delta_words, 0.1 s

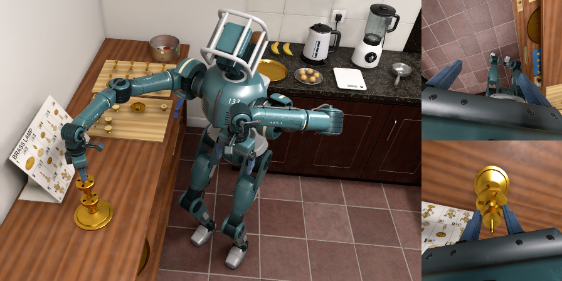R -440 1144 1015, 0 100 0, 38 0 -92, 41. L 121 964 923, 0 100 0, -82 0 57, 110. Base. Camera 1407, 3 68 73, 100 -4 0

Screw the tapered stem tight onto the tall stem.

R right 0 tipaway 0 close 19 L right 0 B500500500
